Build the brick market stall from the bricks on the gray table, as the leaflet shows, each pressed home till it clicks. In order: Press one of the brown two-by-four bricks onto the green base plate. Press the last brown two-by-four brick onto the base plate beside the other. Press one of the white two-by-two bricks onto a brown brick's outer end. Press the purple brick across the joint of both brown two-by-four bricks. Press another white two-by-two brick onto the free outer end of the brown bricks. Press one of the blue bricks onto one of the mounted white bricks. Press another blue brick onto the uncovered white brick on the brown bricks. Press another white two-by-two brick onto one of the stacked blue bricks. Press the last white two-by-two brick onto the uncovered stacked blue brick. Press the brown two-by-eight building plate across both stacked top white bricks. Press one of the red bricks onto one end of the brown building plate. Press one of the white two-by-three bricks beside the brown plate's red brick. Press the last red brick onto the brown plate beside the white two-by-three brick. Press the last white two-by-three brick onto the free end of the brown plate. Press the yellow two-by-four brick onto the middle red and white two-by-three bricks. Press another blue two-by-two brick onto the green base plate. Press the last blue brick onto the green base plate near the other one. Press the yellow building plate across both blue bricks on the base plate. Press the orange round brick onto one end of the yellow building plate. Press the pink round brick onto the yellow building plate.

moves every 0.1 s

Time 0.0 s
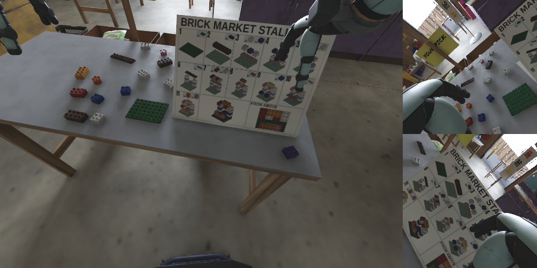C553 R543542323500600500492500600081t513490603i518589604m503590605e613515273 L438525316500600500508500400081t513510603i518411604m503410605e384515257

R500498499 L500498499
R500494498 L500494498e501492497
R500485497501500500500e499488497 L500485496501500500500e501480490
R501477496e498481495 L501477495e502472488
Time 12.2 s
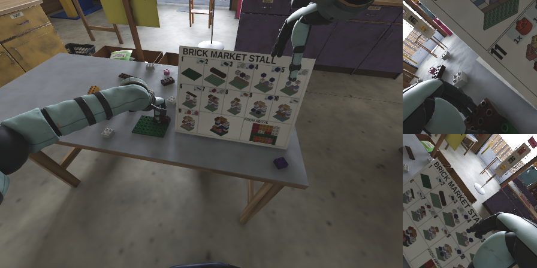C550 R542536332500600499500501600081t513490603i518589604m503590605e608513279 L461613368500600500483500401029t512484605i518442605m504442605e410558288

R500493505501510499500 L500494498t500501500i500498500m500498500
L500485499t500504500i500494500m500495500
R500499500500502500500 L500473499500499500500t500509500i500489500m500490500
L500461499500498500500i500489500m500489500
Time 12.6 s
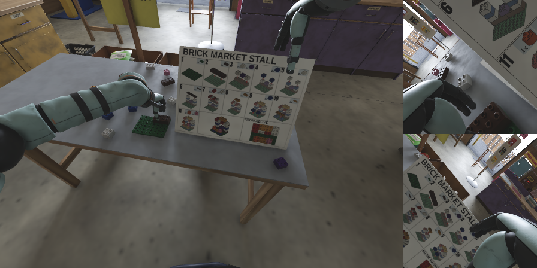C549 R542535334500600500509500600081t513490603i518589604m503590605e606511280 L461607369500600500484500401040t512488605i518436605m504436605e409555288

L499451500500496500500i500493500
L499446500500493500500t501502500
L498445501500489500500
L498447502500485500500e512469505
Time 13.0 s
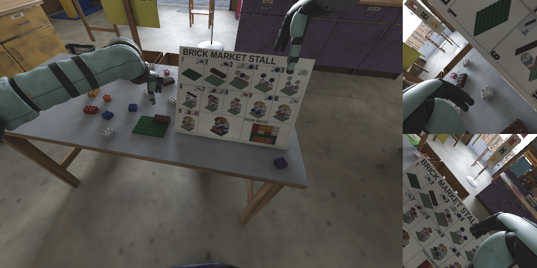C549 R542535334500600500509500600081t513490603i518589604m503590605e606511280 L460585369501600501495501400052t513493605i518429605m504429605e409543289

L498453503500482501500e517470505
L498467504500482501500e518479505
L498482503500485500500
L499493501500491500500
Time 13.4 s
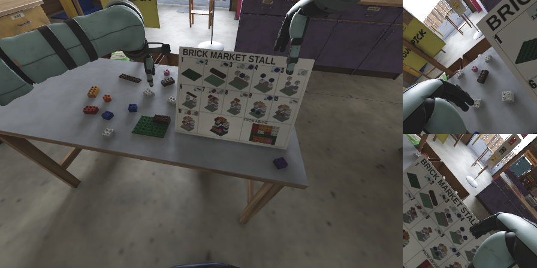C549 R542535334500600500509500600081t513490603i518589604m503590605e605511281 L459570371500600500520500402052t513493605i518429605m504429605e415533291

Lt500499500
hold
hold
hold
hold
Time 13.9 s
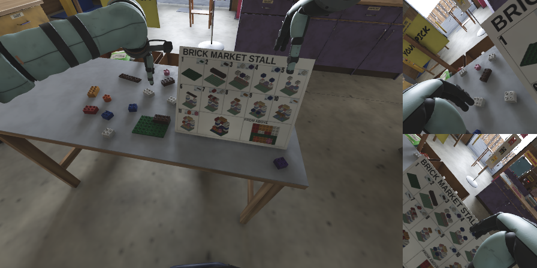C549 R542535334500600500509500600081t513490603i518589604m503590605e606511280 L459570371500600500523500403051t513492605i518429605m504429605e416533291

hold
R499498498
hold
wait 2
L500499499 B502500500
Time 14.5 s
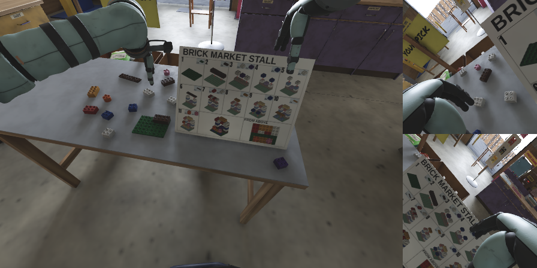C549 R542535334500600500509500600081t513490603i518589604m503590605e606511280 L459570371500600500523500403051t513492605i518429605m504429605e416533291

B510499500
B520498500
B529497501
B538497501
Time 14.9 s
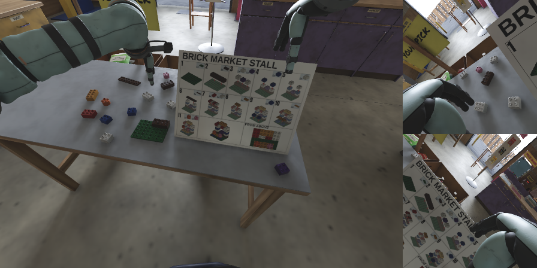C549 R542535335500600500509500600081t513490603i518589604m503590605e605511285 L459570372500600501523501403051t513492605i518429605m504429605e416534295

B545496501
B550496500
B554496500
B555495501
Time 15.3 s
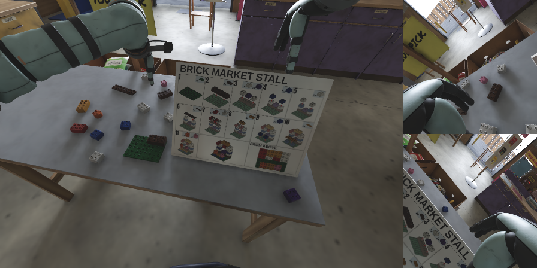C549 R542535334500600500509500600081t513490603i518589604m503590605e605511281 L459570372500600501523501403051t513492605i518429605m504429605e416533291

B554495501
B552496501
B548496501
B541496501
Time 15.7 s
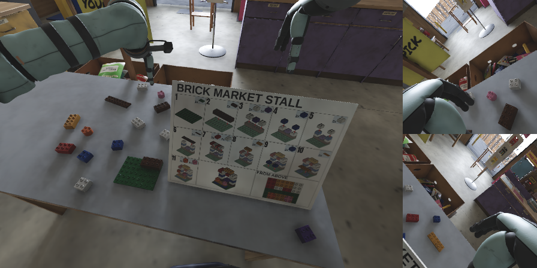C550 R542535334500600500509500600081t513490603i518589604m503590605e606511279 L459570371500600500523500403051t513492605i518429605m504429605e416533290

B533497500
B524498500
B514499500
hold
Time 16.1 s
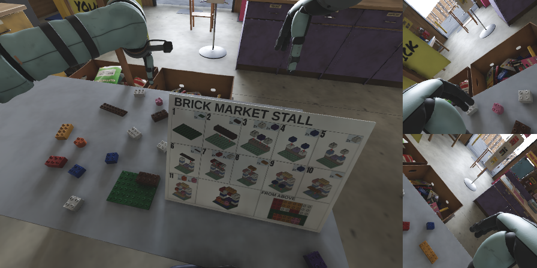C550 R542535333500600500509500600081t513490603i518589604m503590605e606510278 L459570371500600500523500403051t513492605i518429605m504429605e416532289

hold
hold
hold
hold
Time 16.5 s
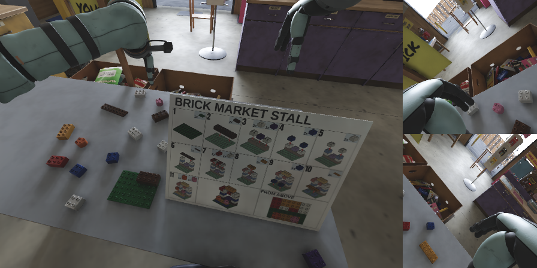C549 R542535334500600500509500600081t513490603i518589604m503590605e606511281 L459570372500600501523501403051t513492605i518429605m504429605e416533291

hold
hold
hold
hold
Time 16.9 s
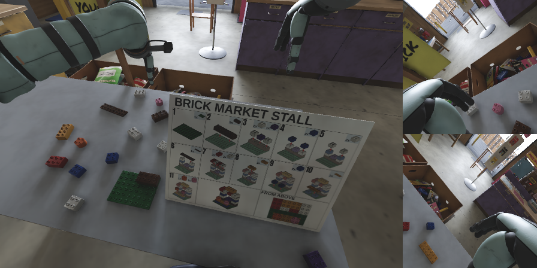C549 R542535334500600500509500600081t513490603i518589604m503590605e606511280 L459570371500600500523500403051t513492605i518429605m504429605e416533291

hold
L498502501500494500500
L497509503500487500500
L498524504500482500500
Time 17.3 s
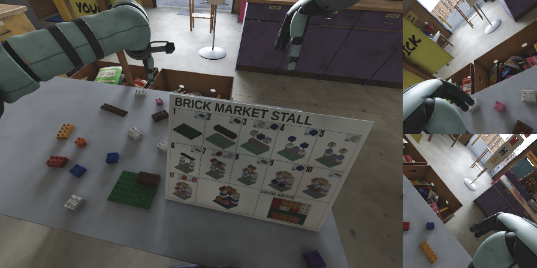C549 R542535334500600500509500600081t513490603i518589604m503590605e606511280 L459571372500600500529500404051t513492605i518429605m504429605e418533292

L497539505500480500500
L497548504501483500500
L497551503501487501500
L498548501500492500500
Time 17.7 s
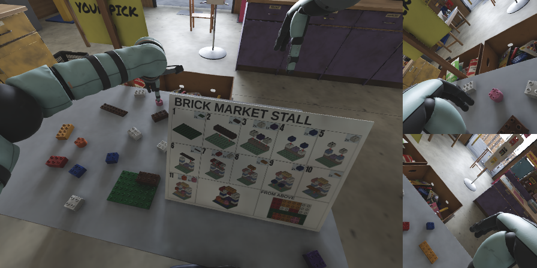C549 R542535334500600500509500600081t513490603i518589604m503590605e605511280 L457593375500600500556500417051t513492605i518429605m504429605e425543294

L499541500500496500500
L499531499
L499522499501499500500
L499511499
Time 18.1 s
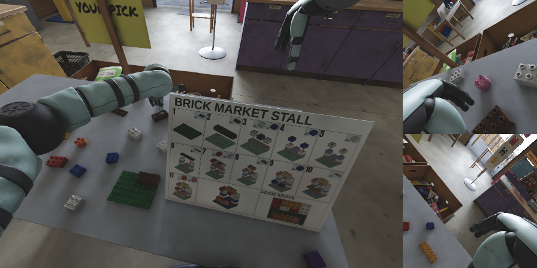C549 R542535334500600500509500600081t513490603i518589604m503590605e606511280 L457608375500600500559500419051t513492605i518429605m504429605e428551295

hold
L500498498
hold
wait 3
L499497499
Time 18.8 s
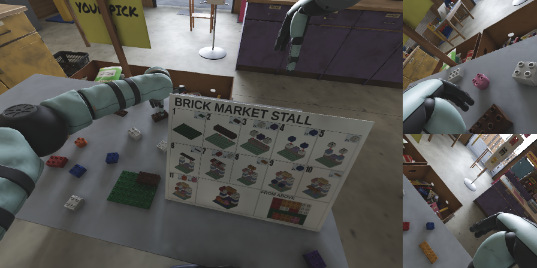C549 R542535334500600500509500600081t513490603i518589604m503590605e606511280 L457609375500600500559500419051t513492605i518429605m504429605e428552295

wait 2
L500498498
hold
L500503498t500495500i500505500m500505500
L500511497
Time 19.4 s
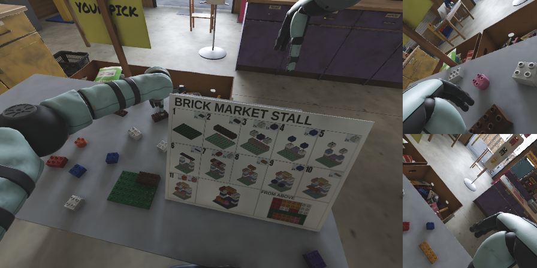C549 R542535334500600500509500600081t513490603i518589604m503590605e606511280 L457610375500600500559500419049t513491605i518430605m504430605e429552295

L500514497i500505500m500505500e506507500
L499512497t500496500i500505500m500505500e505505500
L499506498t500496500i500505500m500505500
Lt500496500i500505500m500505500
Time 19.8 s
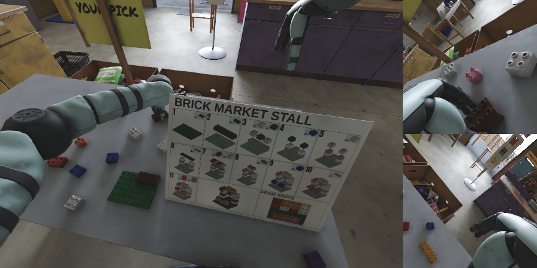C549 R542535334500600500509500600081t513490603i518589604m503590605e606511280 L457615375500600500559500419037t513486605i518437605m504437605e429554295

Lt500496500i500505500m500505500
Lt500496500i500505500m500505500
Lt500495500i500505500m500505500
Lt500499500i500501500m500501500
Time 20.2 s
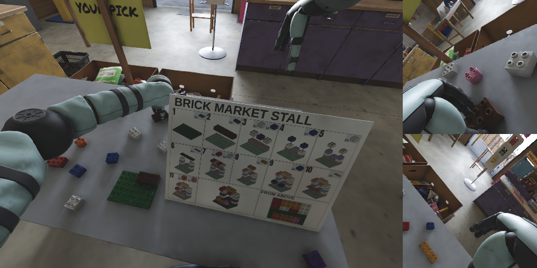C549 R542535334500600500509500600081t513490603i518589604m503590605e606511280 L457616375500600500559500419030t513483605i518441606m504441606e430554295

Lt500490498i500506499m500503499
Lt501479494i500512496m500506497
Lt502472490i499517494m500509496
L500491498t502474491
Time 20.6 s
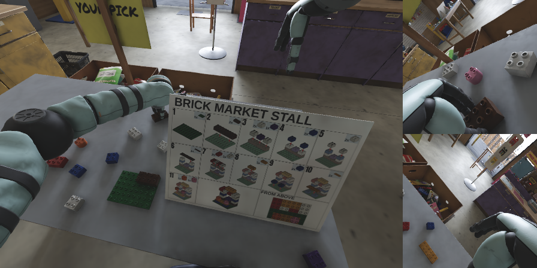C549 R542535334500600500509500600081t513490603i518589604m503590605e606511280 L457615375500600500559500419026t513481604i517443605m504442605e430554295

L500478498t503473491i499518494m500511497
L499464498500502500500
L499452498500503500500m500510497
L500445498500505500500
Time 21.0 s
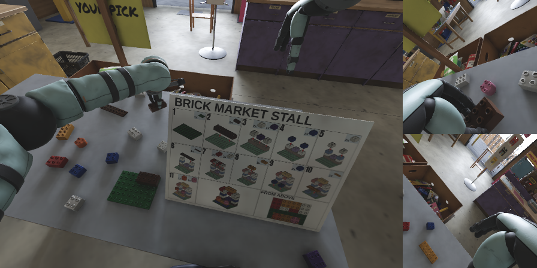C549 R542535334500600500509500600081t513490603i518589604m503590605e606511280 L457598375500600501556501417026t513481604i517443605m503443605e426547295

L501442497499508500500
L502443496499512500500e491474496
L502447495500517499500e488475495
L502457494500519500500
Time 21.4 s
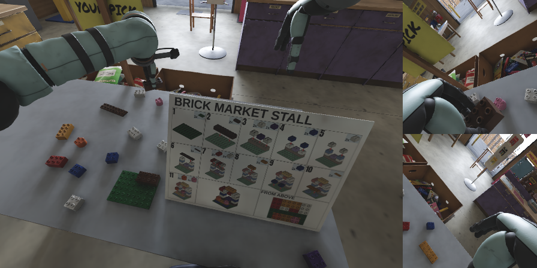C549 R542535334500600500509500600081t513490603i518589604m503590605e605511280 L458577374500600500541500409026t513481604i517443605m503443605e420535293

L502473494500518500500
L501488496500513499500
L500495498
L500498499500501500500
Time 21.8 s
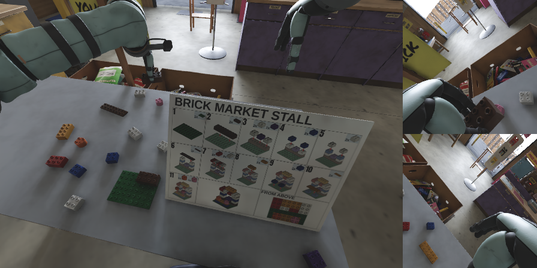C549 R542535334500600500509500600081t513490603i518589604m503590605e606511280 L459570372500600500522500403026t513481604i517443605m503443605e417533291

hold
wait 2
L499499498
Lt501473491
hold
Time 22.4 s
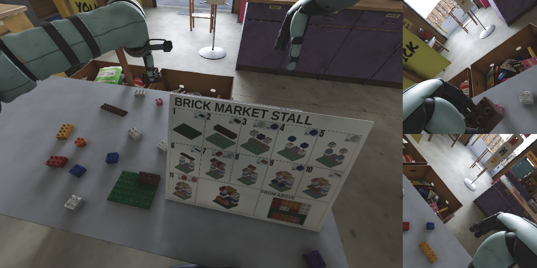C549 R542535334500600500509500600081t513490603i518589604m503590605e606511280 L459570372500600500522500403026t513481604i517443605m503443605e417533291

hold
L500499498 B496500504
B485501514
B471502527
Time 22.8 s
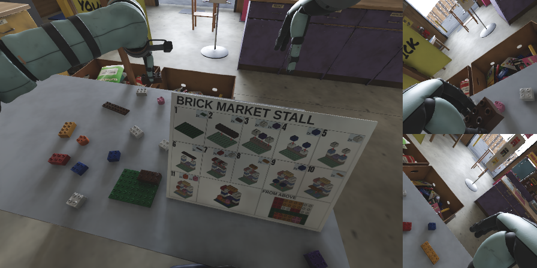C550 R542536333500600499509501600081t513490603i518589604m503590605e605510278 L459571372500600500523500403026t512481604i517443605m503443605e416533289

B458502539
B449501548
B445501551
B448502549
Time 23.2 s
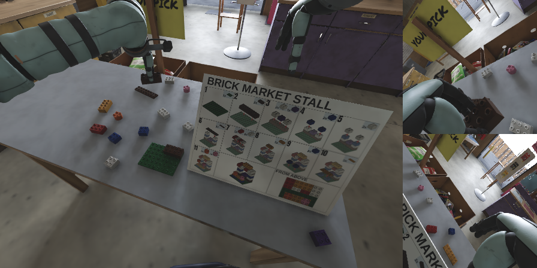C549 R542534333500600500509500600081t513490603i518589604m503590605e605511279 L459570371500600501522501403026t512481604i517443605m503443605e415533286

L501501503499500500500 B455502542
B466501531
L502502503 B482501518
hold
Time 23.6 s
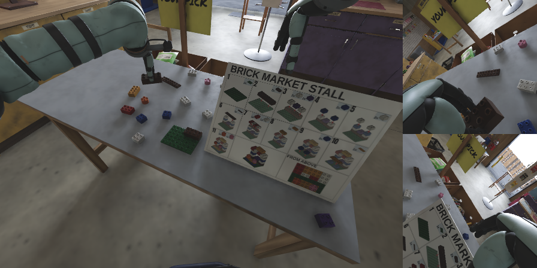C549 R542535335500600500509500600081t513490603i518589604m503590605e606511283 L459570374500600500522500403026t512481604i517443605m503443605e418534294

hold
hold
hold
hold
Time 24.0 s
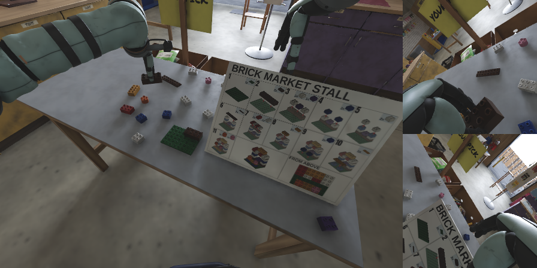C550 R542535334500600499509501600081t513490603i518589604m503590605e605511279 L459571372500600499522499403026t512481604i517443605m503443605e417533290

hold
hold
hold
hold
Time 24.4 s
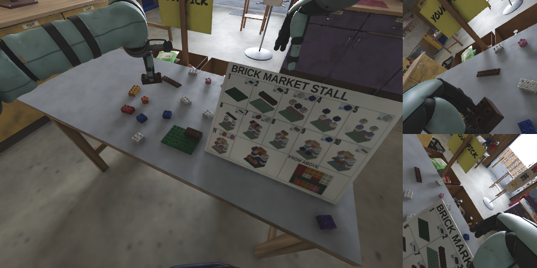C549 R542535334500600500509500600081t513490603i518589604m503590605e606511280 L459570372500600500522500403026t512481604i517443605m503443605e417533291

hold
L505501492502506499500
L511507486504512498500
L515513483506517497500
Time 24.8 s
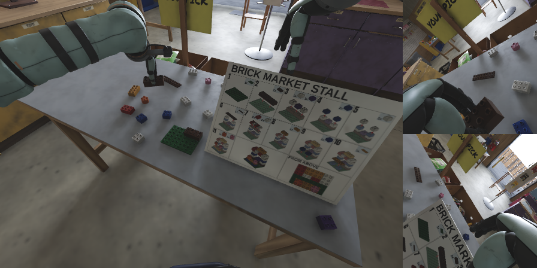C549 R542535334500600500509500600081t513490603i518589604m503590605e606511280 L462572370501600503514503401026t512481604i517443605m503443605e413535290

L518519480506521496500
L518527479505524495500
L517534480505525494500
L515542483504523494500
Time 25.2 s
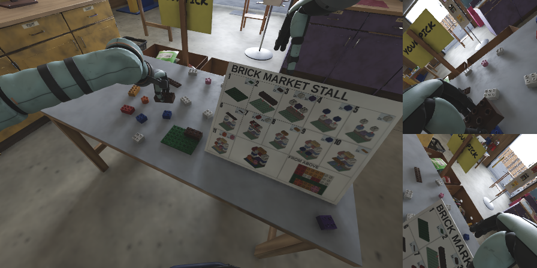C549 R542535334500600500509500600081t513490603i518589604m503590605e606511280 L469582363509599509484511402026t512481604i517443605m503443605e404545286

L512546486503519495500
L510544489502513497500
L508538492501507498500
L506529495500503499500
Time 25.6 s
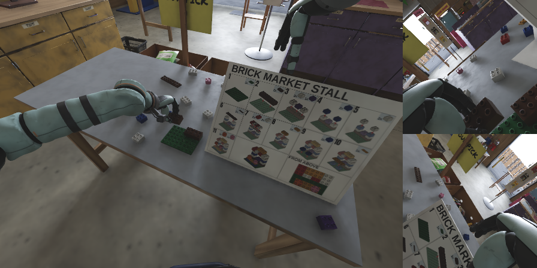C549 R542535334500600500509500600081t513490603i518589604m503590605e606511280 L475603358517598510460516410026t512481604i517443605m503443605e402559283

L504520496
L502510497500501500500
hold
hold
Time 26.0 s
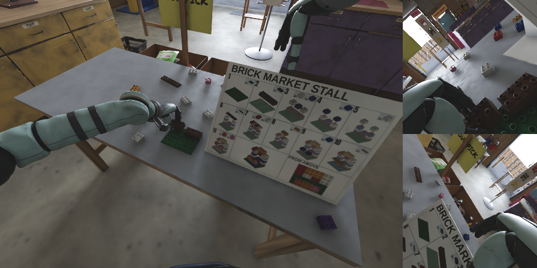C549 R542535334500600500509500600081t513490603i518589604m503590605e606511280 L476609357517598510459516410026t512481604i517443605m503443605e403563283

hold
hold
hold
L500498500
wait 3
L501499498
